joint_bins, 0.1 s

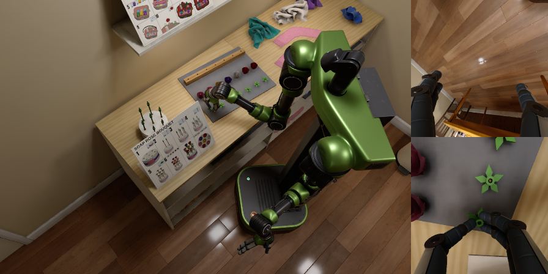R joints 23 -7 124 -12 -80 -162, 418 -385 863, -2 2 -100, -74 67 2, 5, tips 0 -14 142, 12 8 145, -12 8 145. L joints 33 -23 126 -28 -108 -33, 281 427 804, 33 34 -88, -94 6 -33, 126, tips 0 75 145, 12 -74 147, -12 -74 147. Torso joints 605. Base. Camera 546 596 2367, -4 -46 -88, -100 8 1

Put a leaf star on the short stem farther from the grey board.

126 132 128 127 124 129 0 128 128 128 128 128 128 128 128 128 128 128 128 128 128 128 255 128 128 128 128 128 128 128 128 128 128 128 128 128
